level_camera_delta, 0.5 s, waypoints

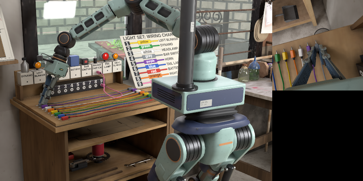R -396 488 1632, -34 90 -26, -60 0 80, 12. Camera 530, 0 26 97, 100 -1 0

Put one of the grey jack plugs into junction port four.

R515393515501514501488
